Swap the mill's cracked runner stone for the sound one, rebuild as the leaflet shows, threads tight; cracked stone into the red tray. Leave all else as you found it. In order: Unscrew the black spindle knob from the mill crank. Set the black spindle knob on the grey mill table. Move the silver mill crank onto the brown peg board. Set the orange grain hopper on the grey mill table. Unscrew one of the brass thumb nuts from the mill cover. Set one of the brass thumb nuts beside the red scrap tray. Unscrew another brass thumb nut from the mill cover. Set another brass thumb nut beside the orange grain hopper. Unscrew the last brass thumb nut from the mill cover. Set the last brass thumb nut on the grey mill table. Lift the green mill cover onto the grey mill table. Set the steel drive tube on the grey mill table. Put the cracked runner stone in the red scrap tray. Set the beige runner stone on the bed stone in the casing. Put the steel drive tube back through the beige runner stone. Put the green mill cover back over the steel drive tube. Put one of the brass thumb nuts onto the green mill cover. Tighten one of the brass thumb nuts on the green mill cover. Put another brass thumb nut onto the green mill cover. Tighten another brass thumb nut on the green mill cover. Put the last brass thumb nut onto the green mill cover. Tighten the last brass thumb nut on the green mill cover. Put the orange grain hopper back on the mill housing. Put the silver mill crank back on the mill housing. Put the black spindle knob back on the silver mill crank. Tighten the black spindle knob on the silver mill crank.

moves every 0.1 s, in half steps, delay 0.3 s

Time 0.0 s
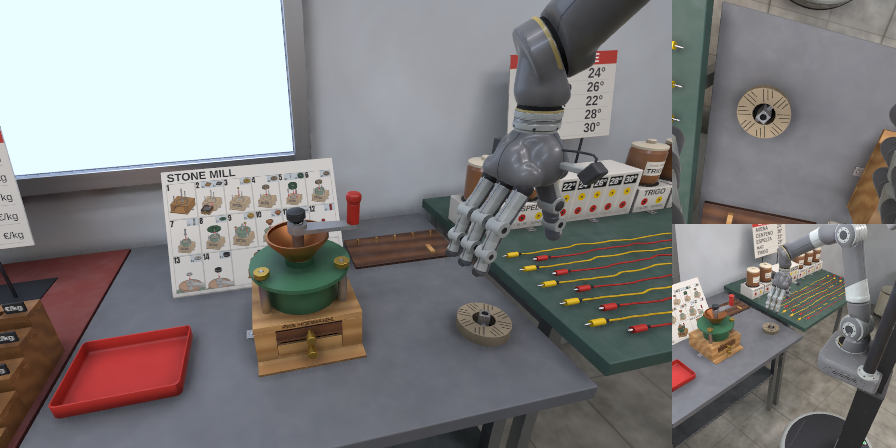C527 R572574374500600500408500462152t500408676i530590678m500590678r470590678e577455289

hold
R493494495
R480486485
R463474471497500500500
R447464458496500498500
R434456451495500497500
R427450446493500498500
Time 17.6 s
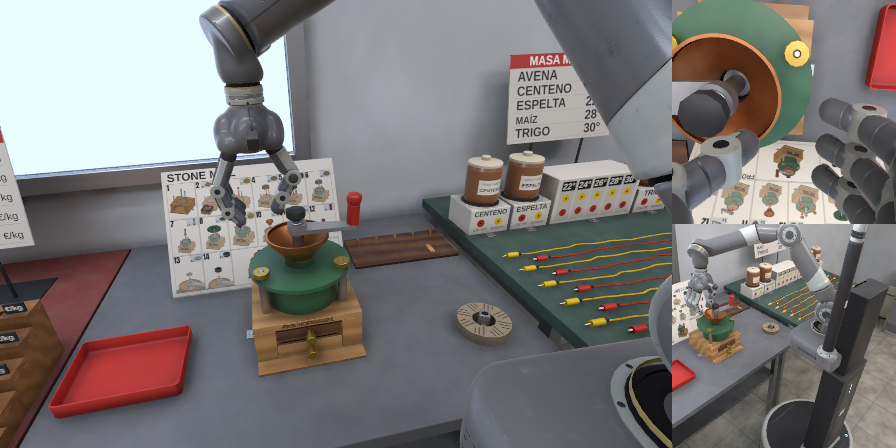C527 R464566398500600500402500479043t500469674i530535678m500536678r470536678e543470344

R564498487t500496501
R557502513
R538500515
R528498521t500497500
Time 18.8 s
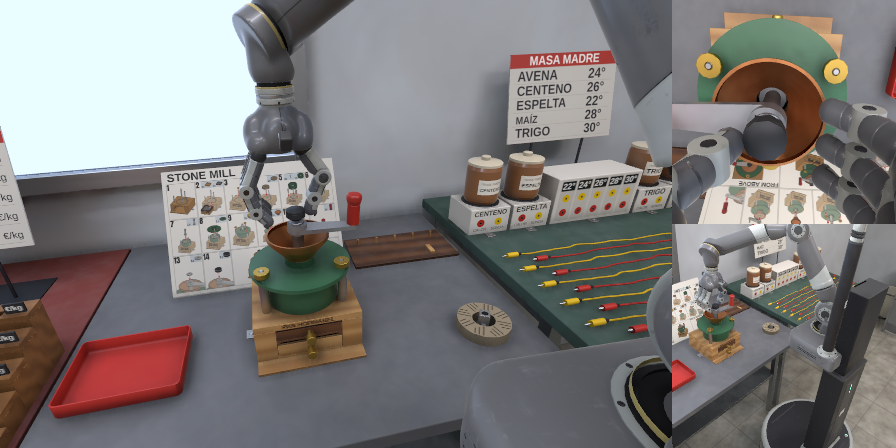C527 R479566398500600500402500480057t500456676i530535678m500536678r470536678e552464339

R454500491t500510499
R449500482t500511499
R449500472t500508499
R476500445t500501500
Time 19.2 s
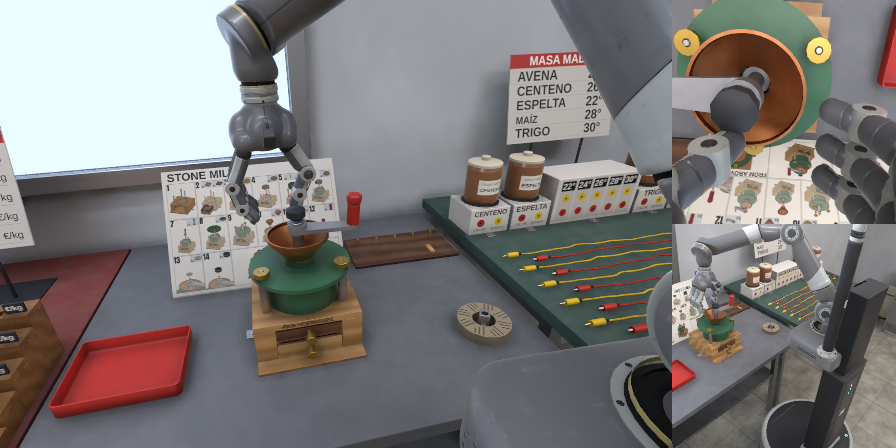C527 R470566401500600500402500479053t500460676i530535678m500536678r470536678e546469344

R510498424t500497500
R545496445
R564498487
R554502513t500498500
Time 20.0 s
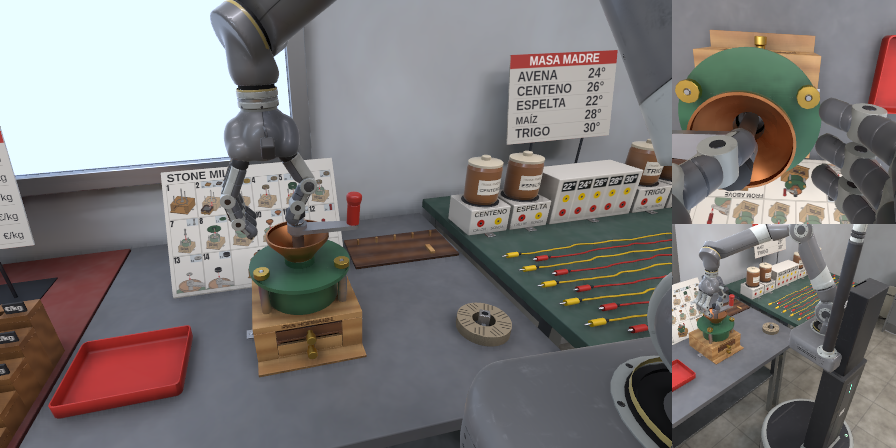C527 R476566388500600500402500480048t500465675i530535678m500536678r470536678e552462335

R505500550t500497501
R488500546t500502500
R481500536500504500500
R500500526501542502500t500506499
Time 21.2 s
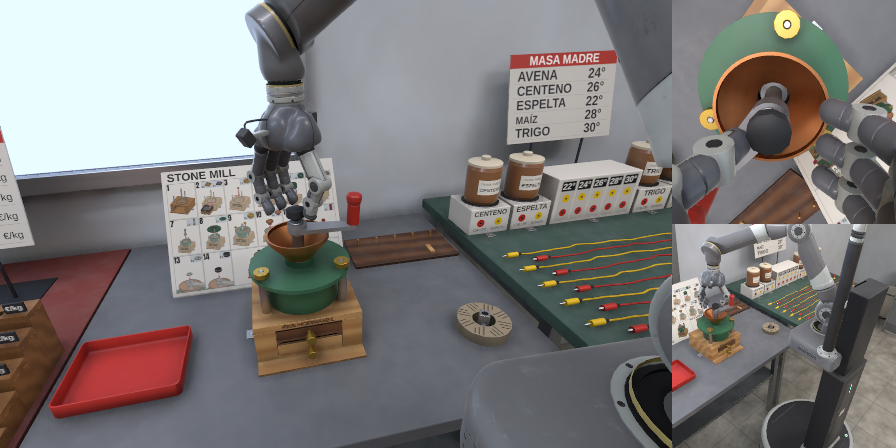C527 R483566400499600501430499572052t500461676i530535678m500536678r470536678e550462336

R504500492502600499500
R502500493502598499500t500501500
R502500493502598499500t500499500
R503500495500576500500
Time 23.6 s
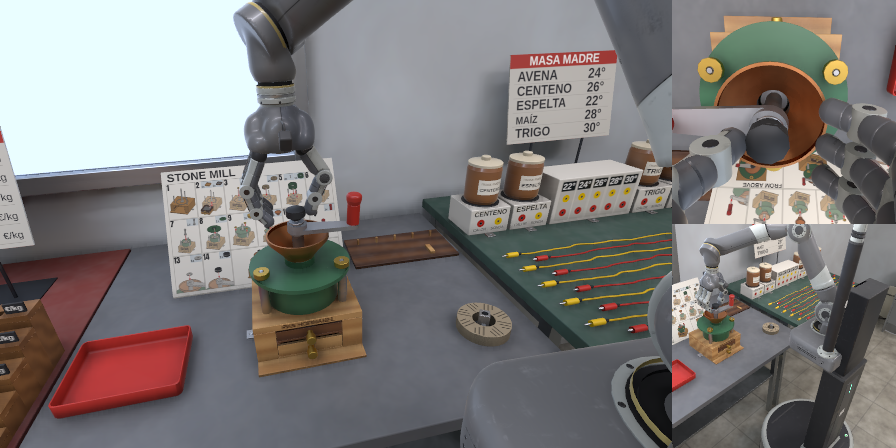C527 R480565397500600500402500480055t500458676i530535678m500536678r470536678e552463338

R459500494t500509499
R453500487t500509499
R447500479t500508499
R461500459t500502500
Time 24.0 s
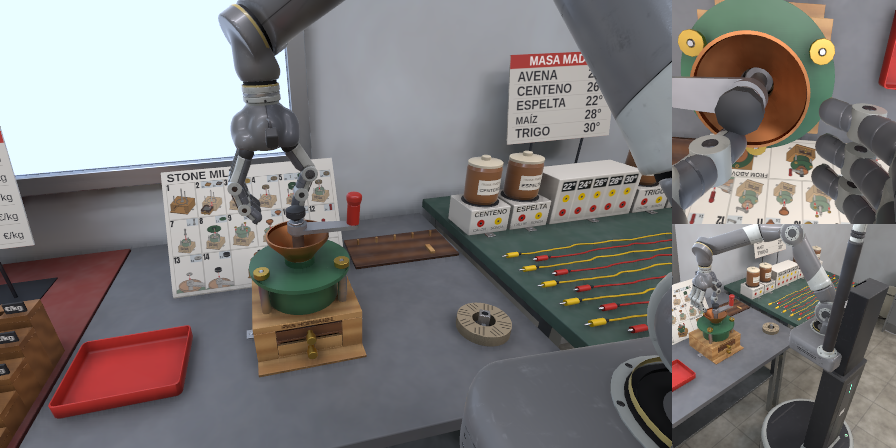C527 R471566401500600500402500478053t500460677i530535678m500536678r470536678e546468343

R494500430t500498500
R531496431t500496500
R559496468
R562500503
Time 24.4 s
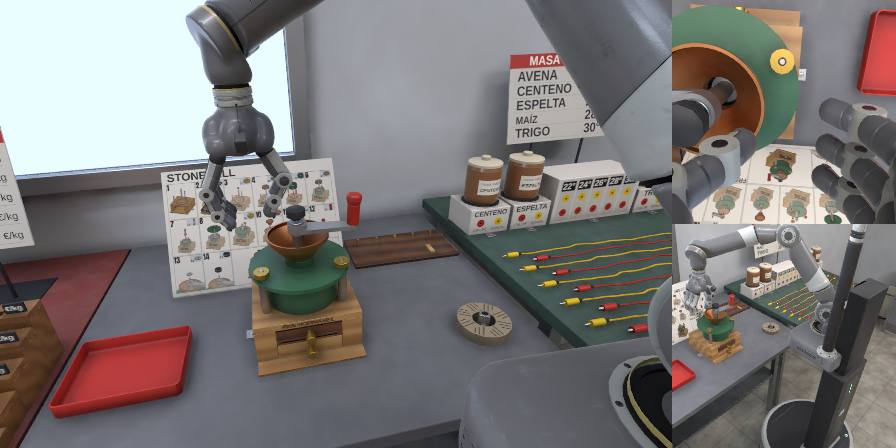C527 R464566392500600500402500479047t500466676i530535678m500536678r470536678e543468340

R545502515
R533500512
R528500506
R531498513500524500500t500496501
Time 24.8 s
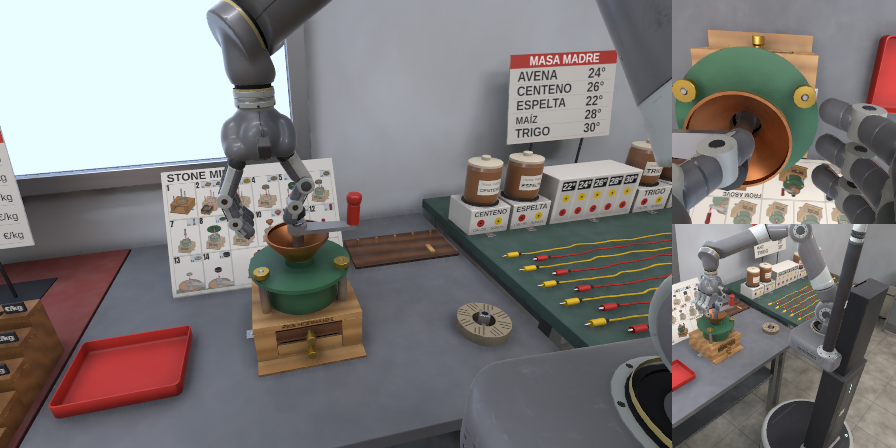C527 R475566388500600500402500479048t500465675i530535678m500536678r470536678e551462335

R532498530500566500500
R526500535500594500500t500499500
R512502521501600502500
R502500509501600502500
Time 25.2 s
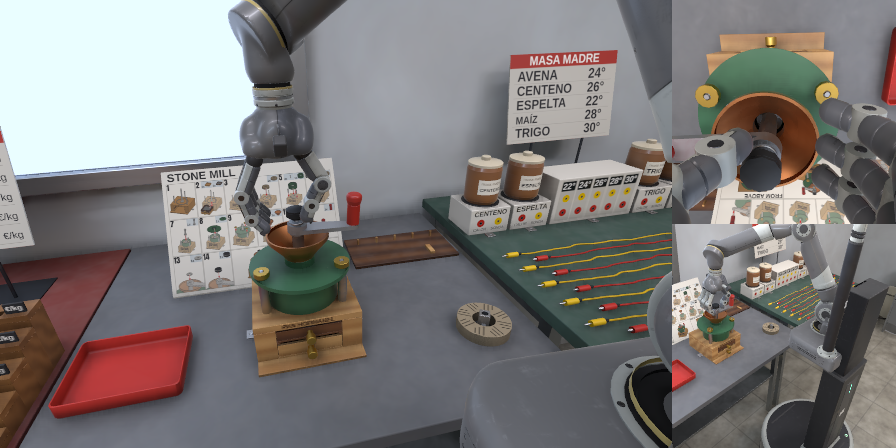C527 R482565392500600500400500503051t500462676i530535678m500536678r470536678e553460333

R501498504501600502500
R502500506501598502500
R501500504501598502500
R501500504503598500500
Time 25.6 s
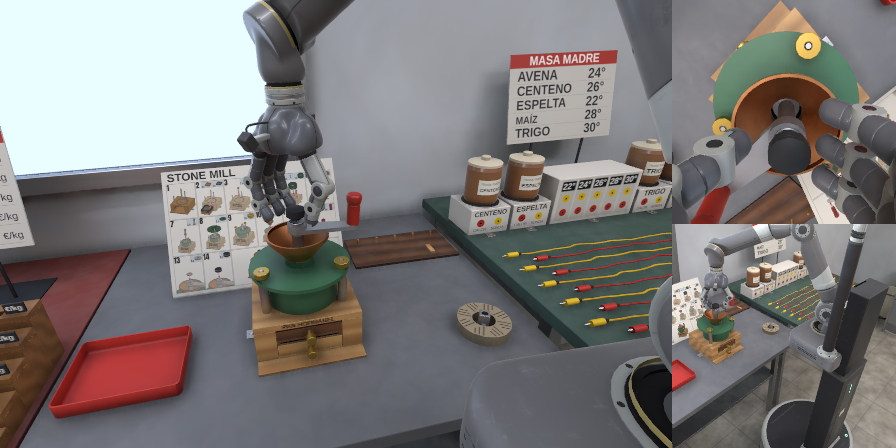C527 R483565395499600501431499572051t500462676i530535678m500536678r470536678e551460331

R499500506502600499500
R499500506500600500500
R499500506503598500500
R501500504503592500500
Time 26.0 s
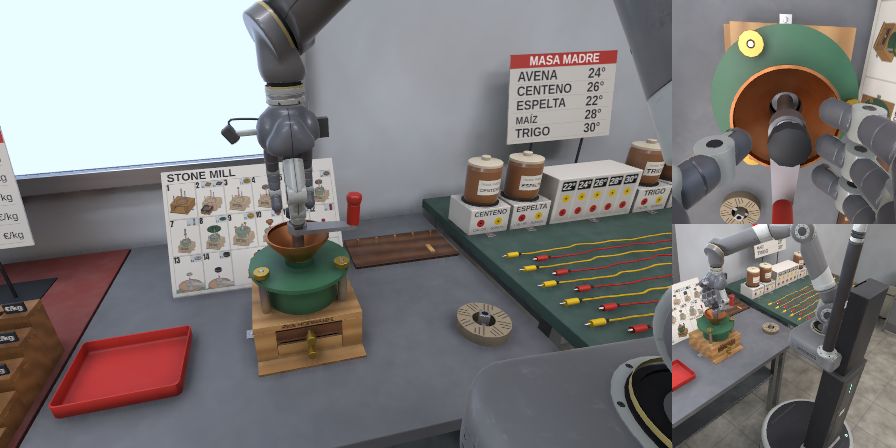C527 R484566396500600502500498600051t500462676i530535678m500536678r470536678e548460329

R501500502500556500500
R501500502500518500500
hold
hold
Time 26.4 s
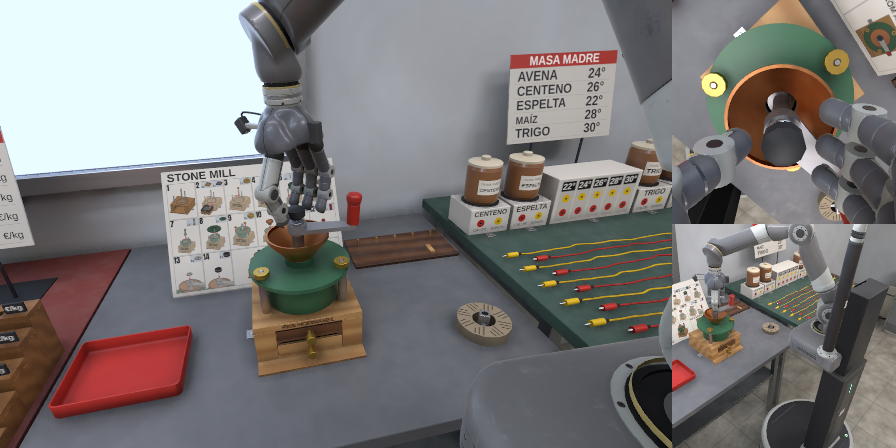C527 R484566397502600503558497581051t500462676i530535678m500536678r470536678e545461328

hold
hold
R500500500500544500500
R500500500500584500500
R500500500500564500500
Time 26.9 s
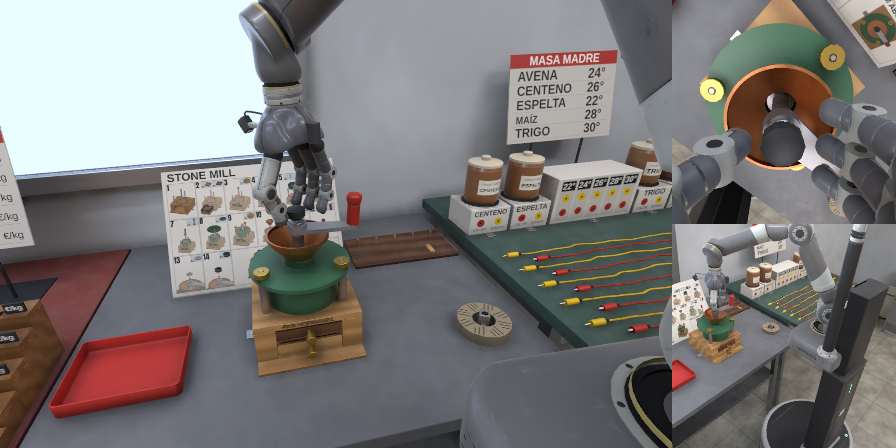C527 R484566397502600503559497581051t500462676i530535678m500536678r470536678e545461328

Rt500503500i500496500m500496500r500496500
Rt500512500i500488500m500488500r500488500
Ri500488500m500487500r500488500
Rt500512500i500489500m500488500r500488500
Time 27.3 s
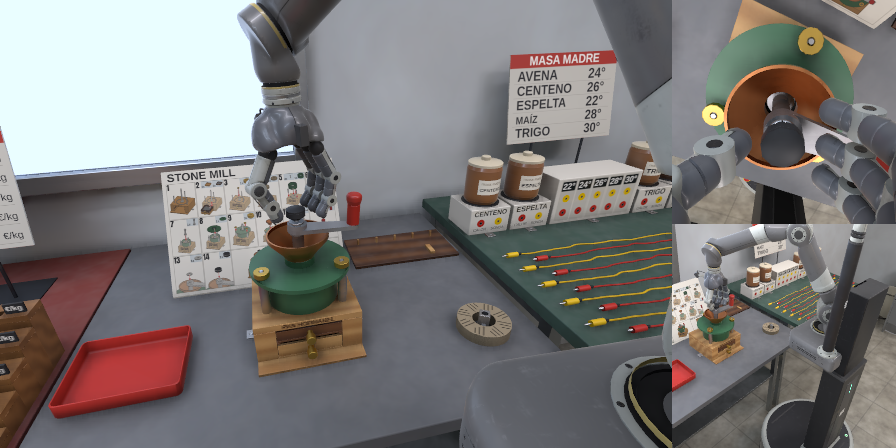C527 R483566397503600502586497551051t500462676i530535678m500536678r470536678e543461327

R500500500500500500500t500501499i500499499m500499499r500500499
Rt500503498i500501499m500499498r500501499
Rt500506497i500500499m500497498r500501499
Rt500506498
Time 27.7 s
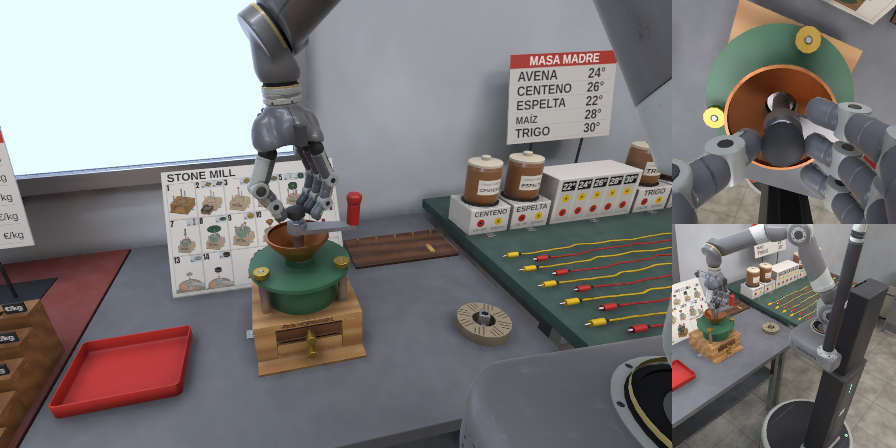C527 R483566397503600502587497550032t500471676i530524678m500526679r470524678e543461327

Rt500507498i500498499m500495499r500498499
Ri500498500r500498500
hold
R501498502500496500500
R501498502500460500500r500499500
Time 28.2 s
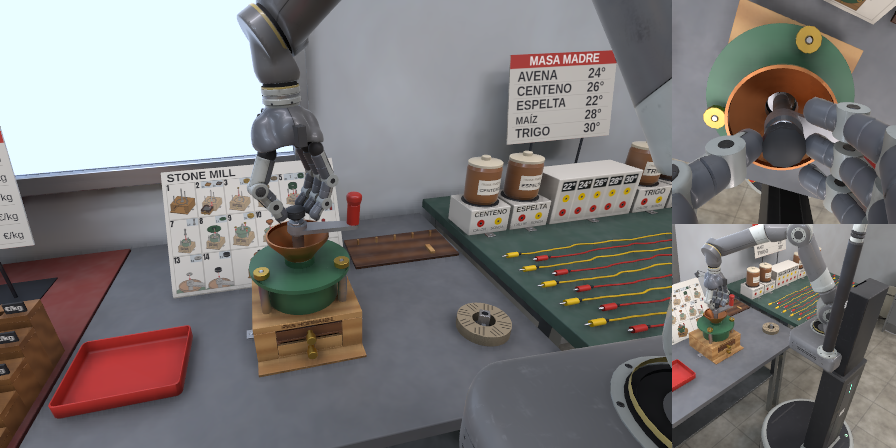C527 R483566397503600502587497550031t500472675i530523677m500526678r470523677e543461327

R503500500500420500500i500499500m500494499
R503498500500402500500
R501498502500398500500r500499500
R501500502500398500500
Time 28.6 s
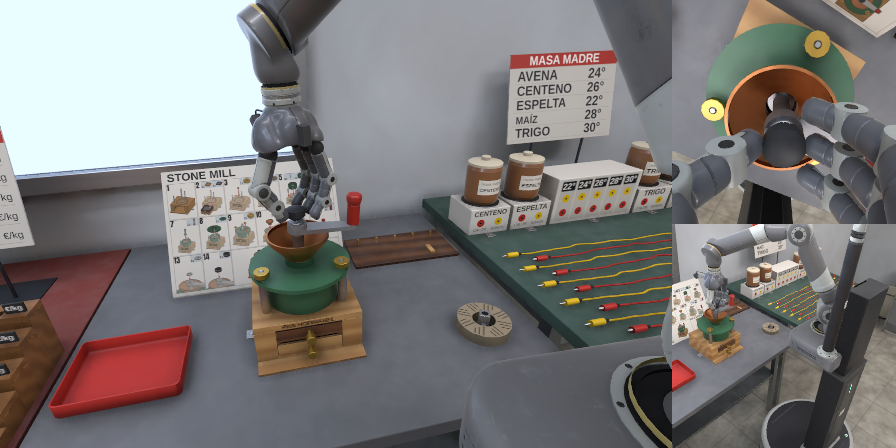C527 R483566397502600502568497574031t500472675i530522677m500526678r470522677e544461327

R501498502500400500500
R501498502500400500500
R501500502500400500500
R501498502498400501500
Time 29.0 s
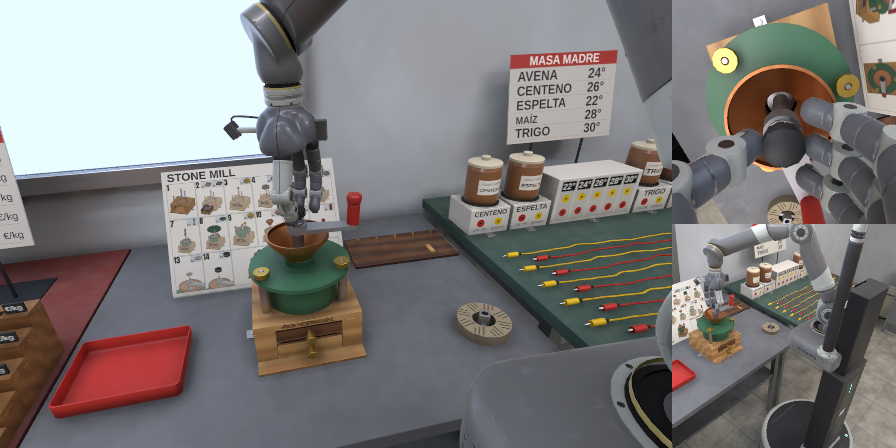C527 R483566397501600504507496600031t500472675i530521677m500526678r470522677e547460329

R501498502498400501500
R501500502500400500500t500507499
R501498502500400500500
R501498502500402500500
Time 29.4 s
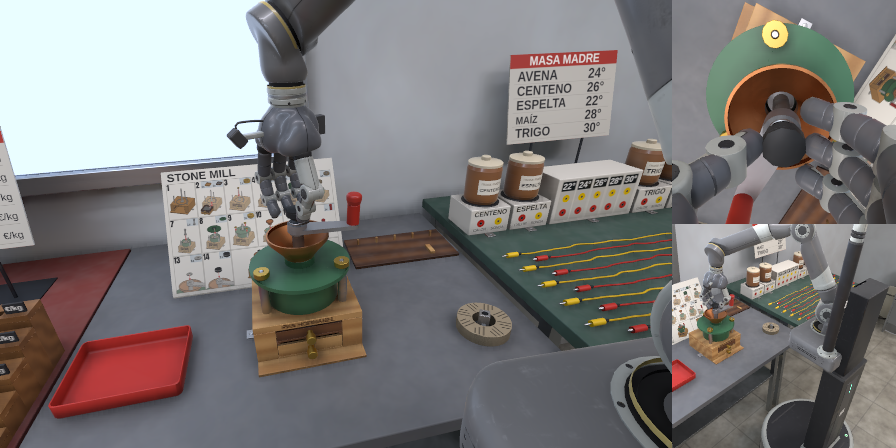C527 R483566397497600502429497570031t500472675i530521677m500526678r470522677e552460332

R500500503500402500500t500507498i500499500m500493498r500499500
R500500503500400500500m500492498
R498500501500400500500
R498500501500400500500
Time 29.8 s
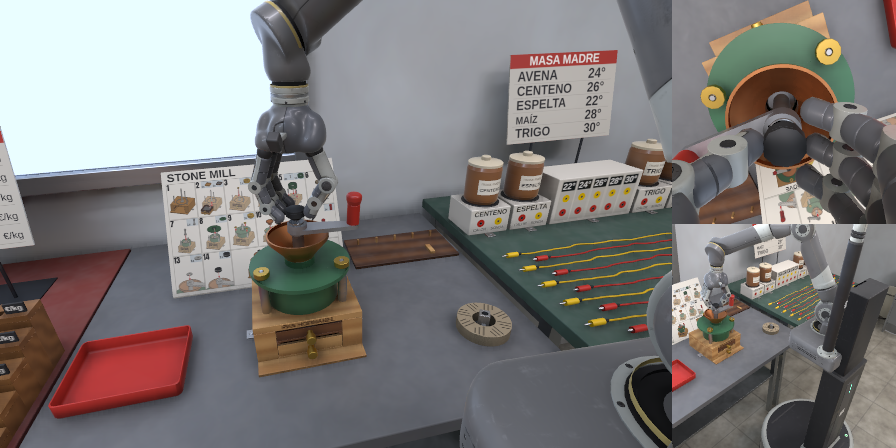C527 R484566397497600500400497503031t500473676i530521677m500527679r470521677e554461335

R500492500500420500500
R502476499500460500500
R507466489
R519470476
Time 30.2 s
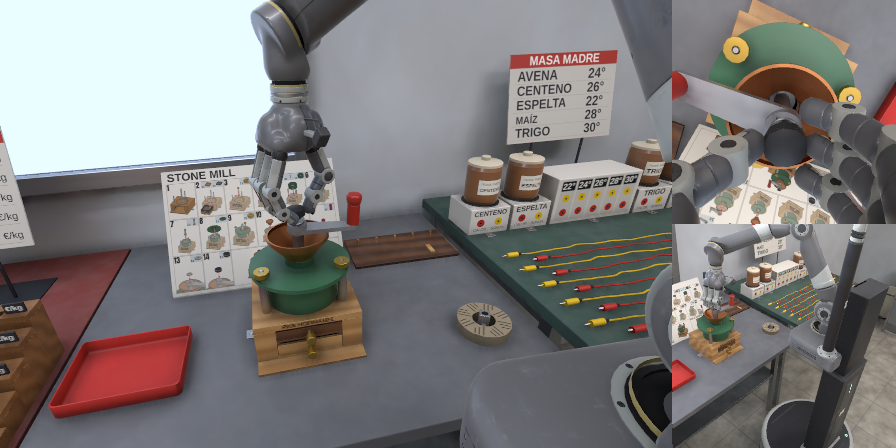C527 R484565397497600498423497437031t500473675i530520677m500527679r470521677e557462339

R534482459
R548494442
R552506440
R544522449
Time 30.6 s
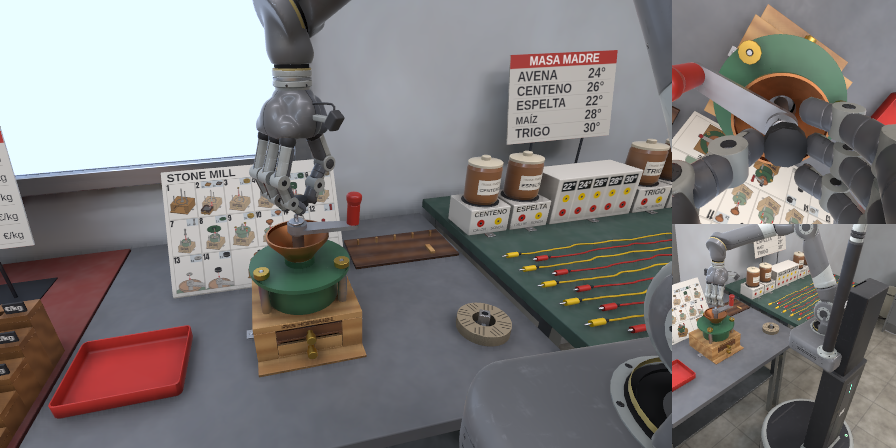C527 R488559392497600498425497433031t500473675i530520677m500527679r470521677e561458332

R538544458
R538566458
R539580453
R539586453
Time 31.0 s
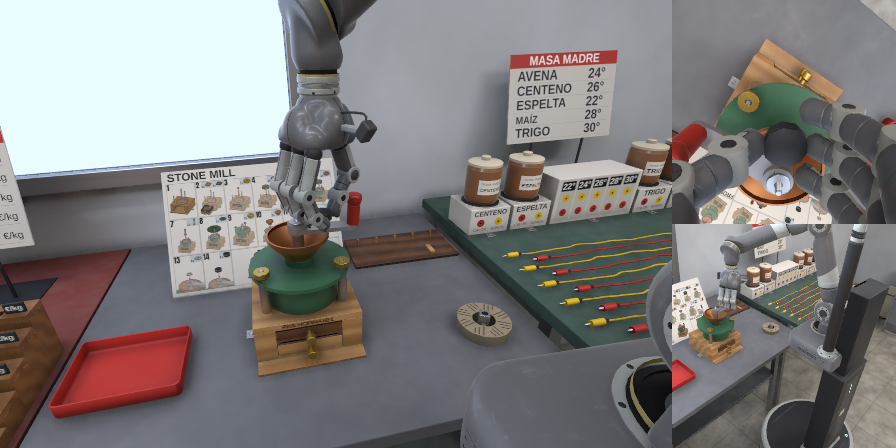C527 R498564381497600498425497434031t500473675i530520677m500527679r470521677e565453321

R535590458
R531596465
R527600470
R523600474
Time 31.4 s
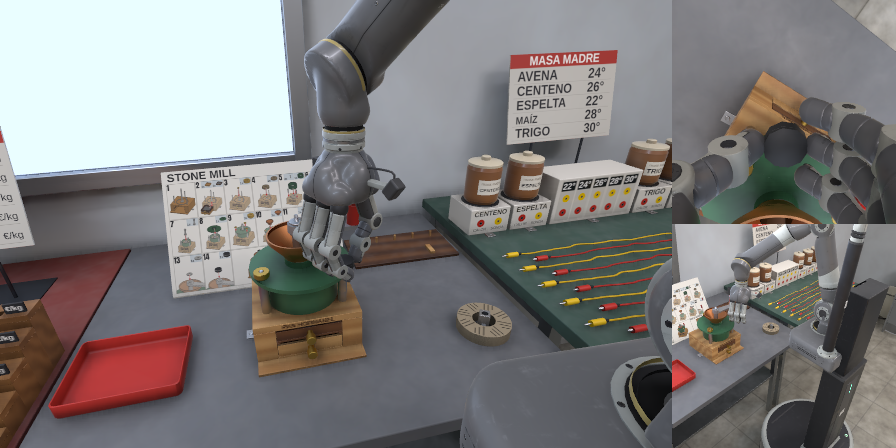C527 R505581372497600498425497434031t500473675i530520677m500527679r470521677e566453320

R521600475
R521602475
R519598479
R515586483
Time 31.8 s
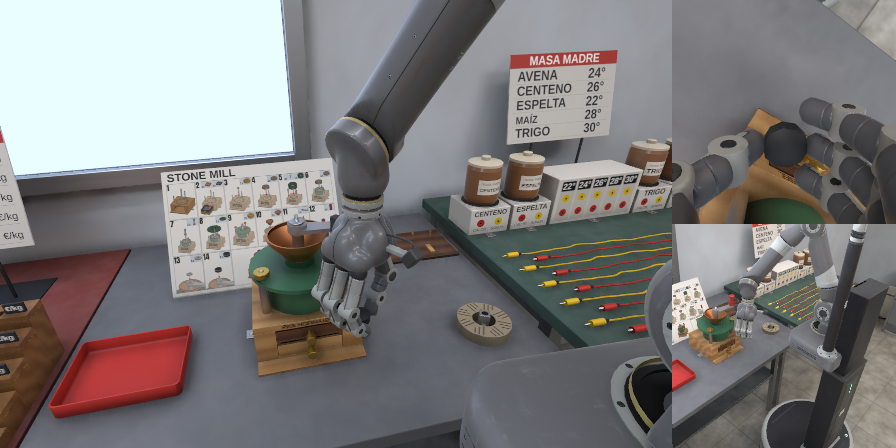C527 R511606365498600497425497434031t500473675i530520677m500527679r470521677e562458332

R510566487
R505544493
R502524499t500503499m500495499
R501510502t500501500m500499500
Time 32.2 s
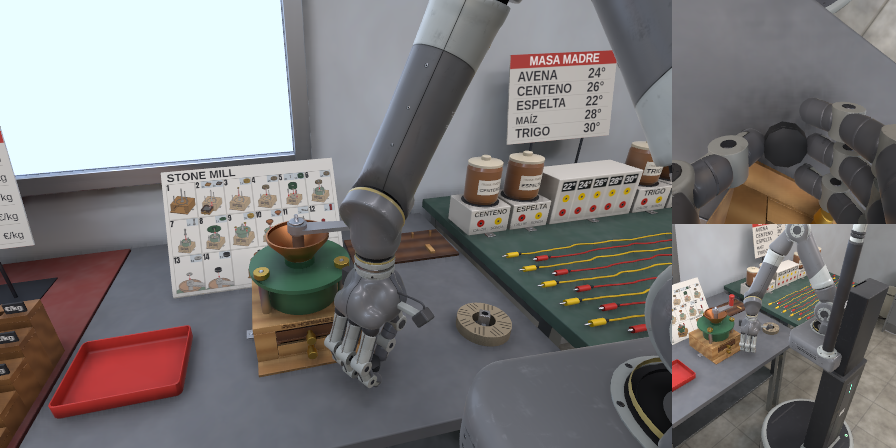C527 R515624361498600497425496434031t500473675i530520677m500527679r470521677e555464341

Rt500498500i500502500m500501500r500502500
R500502500500498500500t500497500i500503500m500502500r500503500
Rt500495500i500505500m500503499r500505500
Rt500491500i500510500m500506499r500509500
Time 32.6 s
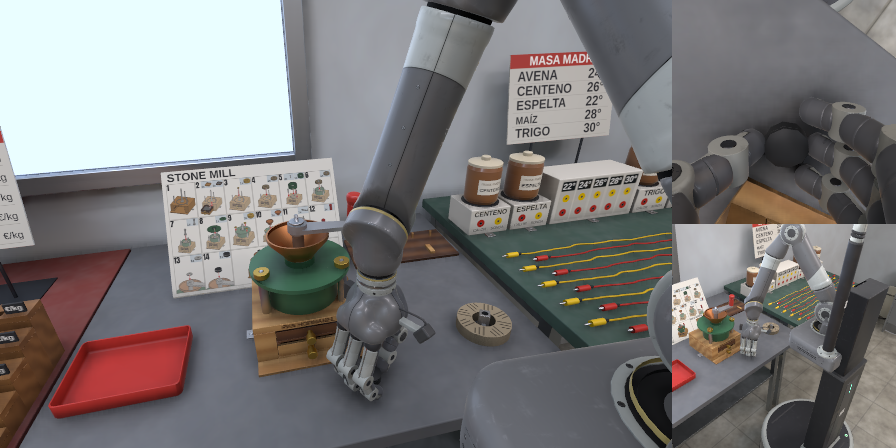C527 R515628361497600498425497434032t500473675i530520677m500529679r470521677e550468345

Rt500487501i500512501m500508499r500511501
Rt500486501m500505500r500510501
Rt500487502i500506501m500502500
Rt500489501i500503500
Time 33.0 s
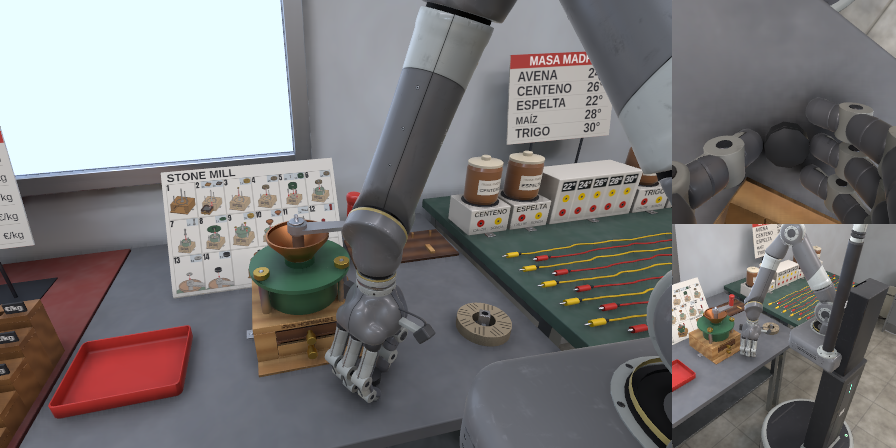C527 R515628361497600498426497433043t500468675i530529677m500534678r470529677e550468345

Rt500492501
hold
Rt500496501
Rt500498501
